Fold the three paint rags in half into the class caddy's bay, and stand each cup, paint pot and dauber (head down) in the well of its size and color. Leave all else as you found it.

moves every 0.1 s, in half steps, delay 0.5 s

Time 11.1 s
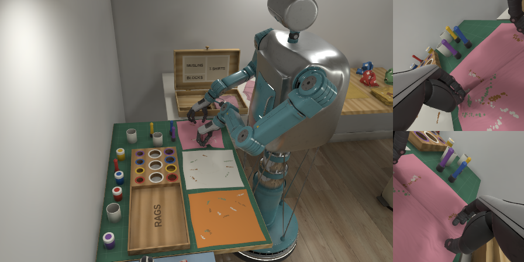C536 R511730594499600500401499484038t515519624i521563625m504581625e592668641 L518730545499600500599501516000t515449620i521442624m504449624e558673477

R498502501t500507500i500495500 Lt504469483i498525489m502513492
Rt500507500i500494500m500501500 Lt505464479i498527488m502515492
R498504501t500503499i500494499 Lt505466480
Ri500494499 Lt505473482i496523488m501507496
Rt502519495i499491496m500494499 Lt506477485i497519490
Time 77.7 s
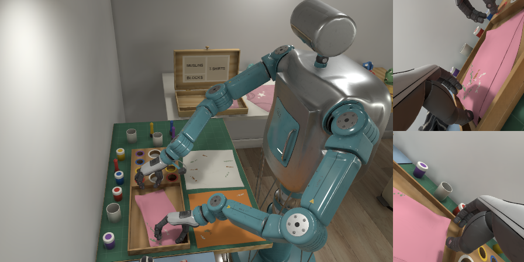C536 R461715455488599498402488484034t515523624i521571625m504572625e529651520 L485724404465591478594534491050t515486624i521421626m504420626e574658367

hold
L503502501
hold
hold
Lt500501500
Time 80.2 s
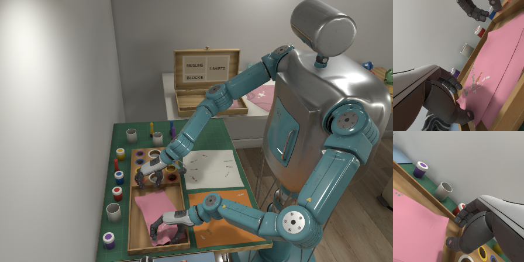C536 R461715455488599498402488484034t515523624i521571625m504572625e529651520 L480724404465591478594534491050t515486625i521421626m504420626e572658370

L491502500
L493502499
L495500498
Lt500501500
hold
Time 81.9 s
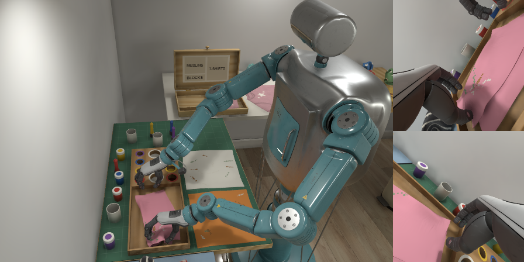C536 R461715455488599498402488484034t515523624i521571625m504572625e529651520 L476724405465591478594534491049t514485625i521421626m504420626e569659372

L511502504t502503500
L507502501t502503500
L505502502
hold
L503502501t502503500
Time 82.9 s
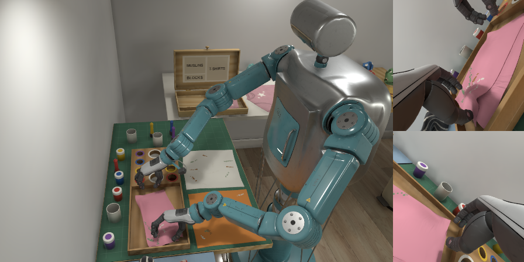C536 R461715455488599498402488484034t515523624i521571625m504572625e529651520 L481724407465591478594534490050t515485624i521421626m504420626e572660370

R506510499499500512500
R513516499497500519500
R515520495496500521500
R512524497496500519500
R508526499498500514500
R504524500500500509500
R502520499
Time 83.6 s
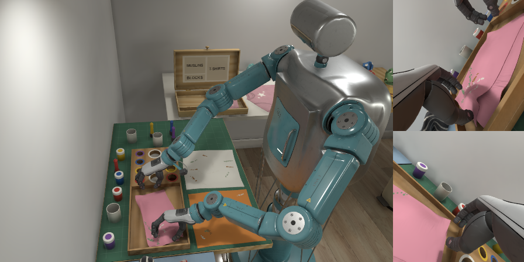C536 R462716456484599498403484485034t515523624i521571625m504572625e529652521 L482724407465591478594534491050t515486624i521421626m504420626e573660370

R501514497
R500510500
R500506500
hold
hold
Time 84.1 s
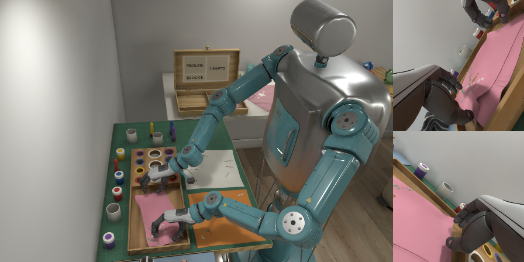C536 R464722455470595496406469485034t515523624i521571625m504572625e533658522 L482724407465591478594534491050t515486624i521421626m504420626e573660370

hold
R500502500 Lt501502501
R500506500
R500506500
R500504500
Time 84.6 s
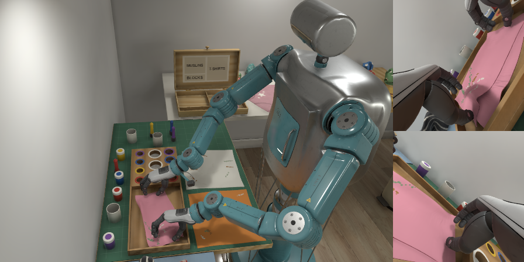C536 R464724455469595495406469485034t515523624i521571625m504572625e534659521 L482724407465591478594534491050t515486624i521421626m504420626e573660370

R500504500 Lt501503500
hold
Rt501499501
R501502502
R504502505 Lt500503500
R507502506t501498501 Lt500502499
R510502507
R511502510t500496501
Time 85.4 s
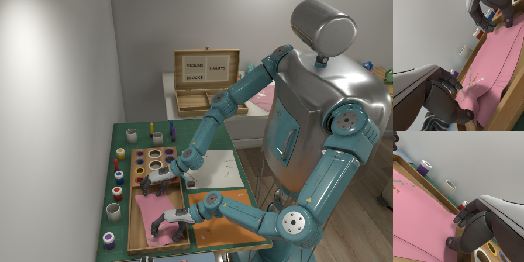C536 R464725455469595495406469485033t515523624i521571625m504572625e535659520 L482724407465591478594534491050t515486625i521421626m504420626e573660370

R513502510
R513502510t499496500
R513504510t499496500
R513504510
R510502509
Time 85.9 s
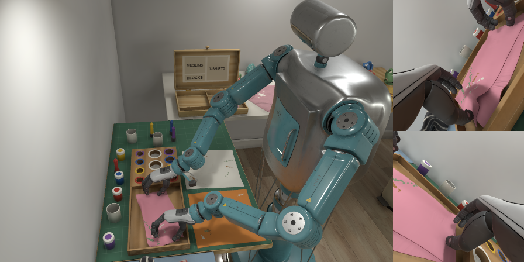C536 R466725456469595495406469485032t516524625i521571625m504572625e535660522 L482724407465591478594534491050t515486624i521421626m504420626e573660370

R507502506t499496500 Lt501502501
hold
hold
R501502502t499497500
hold
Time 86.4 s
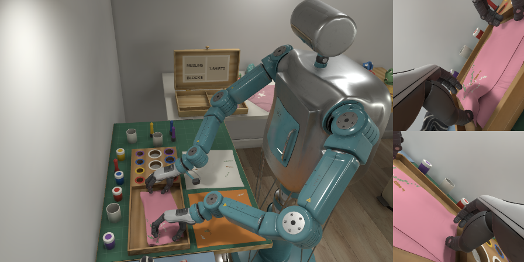C536 R469725458469595495406469485034t516523625i521571625m504572625e535661527 L482724407465591478594534491050t515486624i521421626m504420626e573660370

hold
L499500498
R500492500t499498500 L499492498
R500480500 L500482500
R500464500t499500500 L500466500
R500456500t500502500 L500458500t499499500
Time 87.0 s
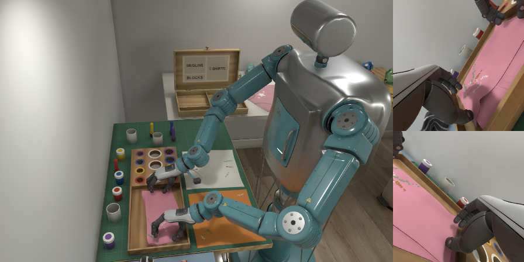C536 R470725459469595495406469485035t515522624i521571625m504572625e535661528 L482724407465591478594534491050t515486624i521421626m504420626e573660370

R499470498 L500472500
R500490500
Lt500499500
hold
L500498500
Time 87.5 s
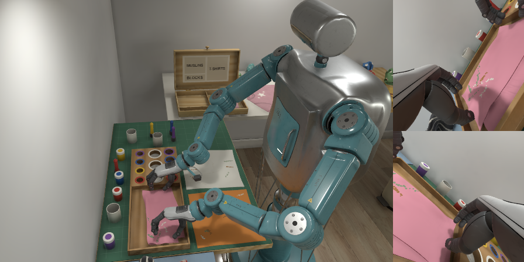C536 R470720459469595495406469485036t514520624i521571625m504572625e534661530 L482719406465591478594534491052t516487625i521421626m504420626e573658369

R509488500499500498500t501494500i500506500m500506500 L509486500501498497500
R528468499500500496500t501492500i500508500m500508500 L523466498505496496500
R548460499501500493500e492490521 L541460499509494491500
R563472498502500490500t500496500e495496518 L557472501512492488500
R572488499503500488500e504504514 L566486501513490485500e524484470
R574496498502500486500e509510509 L568494500515488485500e527486473
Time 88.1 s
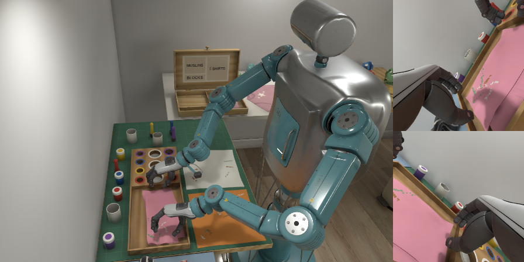C536 R470717459470595495406469485035t515522624i521571625m504572625e533659531 L482717407465591478594534491051t515486625i521421626m504420626e573657367

R574494498501500487500e509510505 L568494500515488485500e531488475
R574494498501502488500e508510503 L570496500515488485500e531490477
R574496498503500488500 L570498500513490485500e531488477
R574498498503500488500 L569500502513490485500e531488477
R574502500503500488500 L570504504511492486500
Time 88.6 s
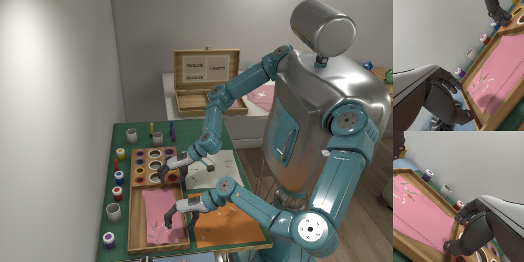C536 R485710458477597497404477485050t515514624i521579625m504579625e533659536 L496710407475596485597525500051t515486625i521421626m504420626e578653360

R575508502501500488500 L569510507508494488500
R572512505501500488500 L567514507506496489500
R571520508502500490500 L566520510502498490500
R567528507502500490500e520520500 L564528511501500493500
R564534506500500491500e521520502 L560536511501500493500
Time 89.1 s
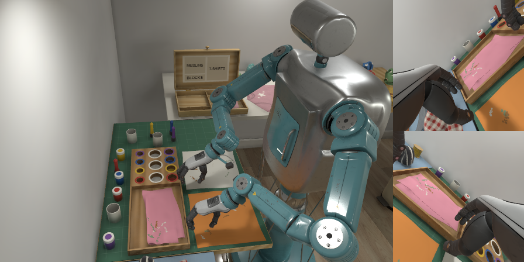C536 R505709458488599498402488485050t515514624i521579625m504579625e535662537 L515709408489599496599511512051t515486625i521421626m504420626e586650354

R553540507501500493500 L548542509501500493500
R536548506 L529546507
R517550503501500497500 L514546502501500497500
R504546500 L504542500
R499534498 L500534500e496508506
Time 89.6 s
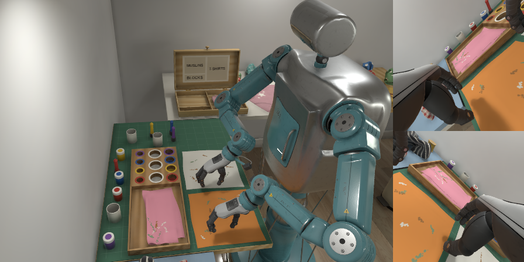C536 R524714460497600499401497485050t515514624i521579625m504579625e540667537 L532714410497600499599503515051t515486625i521421626m504420626e594650352

R500526500 L500526500
R500516500 L500516500
hold
R500502500
hold
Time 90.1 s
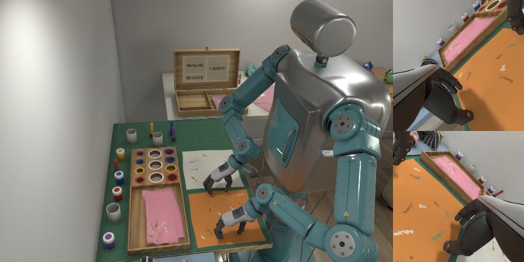C536 R530726460500600500401500485050t515514624i521579625m504579625e546672537 L538726411500600500599499515051t515486625i521421626m504420626e597654353

hold
L498500501
R498502501 L498504501
R499506503 L498506501
R501508502 L500508500
L500508500
R500502500 L500508500
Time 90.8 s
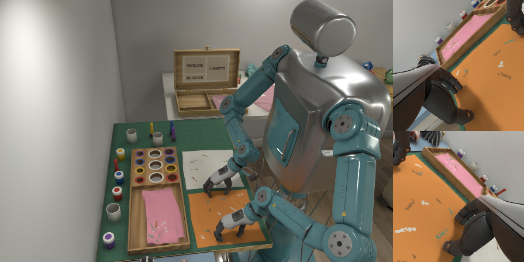C536 R531729460500600500401500485050t515514624i521579625m504579625e547673537 L538729411500600500599500515051t515486625i521421626m504420626e597655354

R500504500 L500508500
L500506500500500500500
hold
Rm501500500 Li500499500m501500500
R500504500 L502504499t500498499
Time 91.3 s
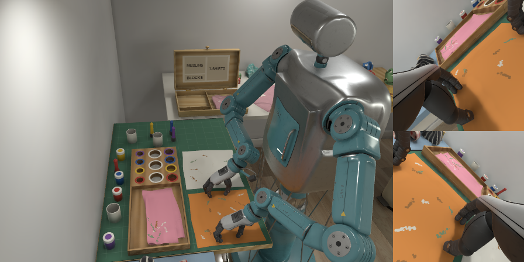C536 R530730461500600500401500485050t515514624i521579625m504580625e547673537 L538730411500600500599500515050t515486625i521421626m504421625e597656355

Rt500501500
hold
Li500499500
hold
Lt500500501i500498500
Rt500506500i500494500m500495500 Lt500495501i500505500m500505501
Rt500512500i500489500m500489500 L501504502t500489500i500511500m500511500
Rt500512500i500488500m500488500 Lt500488500i500512500m500512500
Rt500511500i500488500m500488500 Lt500488500i500512500m500500499
Rt500505500i500494500m500488500 Lt500489500i500505500
Rt500498500i500494500m500495500 Lt501501500i500506500
R498502501m500494500 Lt501495498i500503499m500505500
